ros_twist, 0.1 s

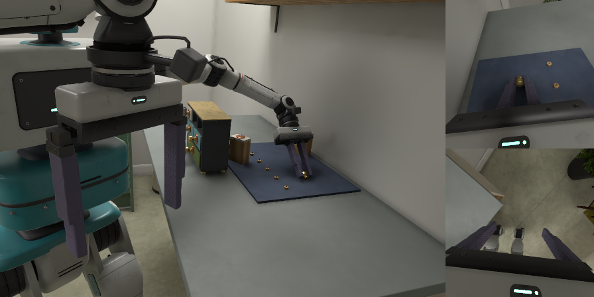R 429 -96 261, 0 0 -100, 0 -100 0, 128. L 310 677 27, 61 -36 -71, -51 -86 0, 23. Base. Camera 735 -311 497, -58 73 -36, 77 63 6

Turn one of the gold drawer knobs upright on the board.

right_twist: {linear: {x: 0.000, y: 0.000, z: 0.000}, angular: {x: 0.00, y: 0.00, z: 0.00}}
right_gripper: {position: 0.128}
left_twist: {linear: {x: 0.003, y: 0.002, z: 0.032}, angular: {x: 0.36, y: 0.53, z: -0.04}}
left_gripper: {position: 0.012}
cmd_vel: {linear: {x: 0.000, y: 0.000}, angular: {z: 0.00}}
